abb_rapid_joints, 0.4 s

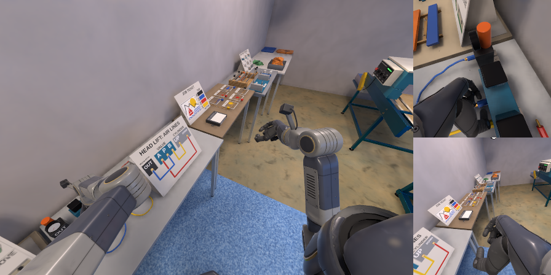R joints 66 35 -38 121 36 -87 62, 495 -326 371, 53 50 -68, 68 -73 0, 14, tips 17 26 106, 17 68 108, 7 43 74, -10 40 66, -22 39 60. L joints -13 69 114 57 -100 -47 114, 543 402 28, 54 -1 -84, 73 -50 47, 12, tips 17 -28 107, 18 -67 107, 6 -44 67, -10 -40 59, -21 -39 54. Torso joints 729. Base. Camera 115 -22 751, 72 -19 -67, -25 -97 0
T_ROB_R: MoveAbsJ [65.9,35.4,-38.2,121.4,36.2,-87.4,61.8], vmax, fine, tool0;
T_ROB_R: g_MoveTo 14.1;
T_ROB_R: Set_thumb [16.9,26.5,106.0];
T_ROB_R: Set_index [17.3,67.8,107.6];
T_ROB_R: Set_middle [6.5,43.4,74.0];
T_ROB_R: Set_ring [-9.8,39.7,66.4];
T_ROB_R: Set_little [-21.6,39.0,59.7];
T_ROB_L: MoveAbsJ [-13.5,69.4,114.0,56.7,-99.6,-47.5,114.5], vmax, fine, tool0;
T_ROB_L: g_MoveTo 12.3;
T_ROB_L: Set_thumb [16.6,-28.0,106.6];
T_ROB_L: Set_index [17.5,-66.7,107.1];
T_ROB_L: Set_middle [6.4,-43.9,67.4];
T_ROB_L: Set_ring [-9.6,-40.2,59.3];
T_ROB_L: Set_little [-21.2,-39.1,53.9];
Set_torso [728.7];
Set_base [0.0,0.0,0.0];

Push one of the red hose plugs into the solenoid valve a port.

T_ROB_R: MoveAbsJ [65.9,35.5,-38.1,121.5,36.3,-87.5,61.9], vmax, fine, tool0;
T_ROB_R: g_MoveTo 13.7;
T_ROB_R: Set_thumb [16.9,26.4,106.0];
T_ROB_R: Set_middle [6.5,43.5,74.1];
T_ROB_R: Set_ring [-9.8,39.7,66.5];
T_ROB_R: Set_little [-21.4,38.9,59.6];
T_ROB_L: MoveAbsJ [-16.6,74.2,115.3,65.5,-98.7,-48.0,108.8], vmax, fine, tool0;
T_ROB_L: g_MoveTo 12.6;
T_ROB_L: Set_thumb [16.9,-27.9,106.8];
T_ROB_L: Set_index [17.2,-67.1,106.8];
T_ROB_L: Set_middle [6.4,-43.9,73.4];
T_ROB_L: Set_ring [-9.6,-40.3,63.2];
T_ROB_L: Set_little [-21.4,-40.1,58.3];
Set_base [0.1,0.0,0.0];
